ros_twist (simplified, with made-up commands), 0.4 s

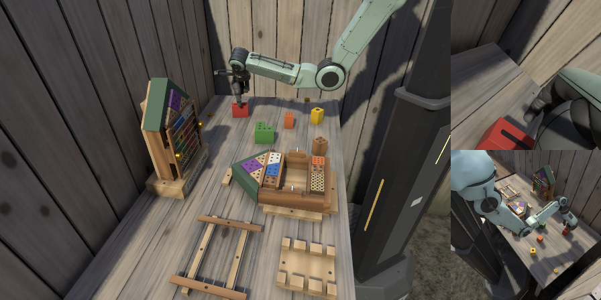R 526 346 91, 0 0 -100, 88 -47 0, 32, tips 19 21 148, 20 92 150, 8 53 89, -13 49 80. Base. Camera -517 806 637, 76 -26 -59, -39 -92 -10

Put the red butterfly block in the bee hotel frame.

twist: {linear: {x: 0.000, y: 0.000, z: -0.020}, angular: {x: 0.00, y: 0.00, z: 0.00}}
gripper: {position: 0.032}
thumb: {thumb_x: 0.000, thumb_y: 0.000, thumb_z: 0.000}
index: {index_x: 0.000, index_y: 0.000, index_z: 0.000}
middle: {middle_x: 0.000, middle_y: 0.000, middle_z: 0.000}
ring: {ring_x: 0.000, ring_y: 0.000, ring_z: 0.000}
cmd_vel: {linear: {x: 0.000, y: 0.000}, angular: {z: 0.000}}
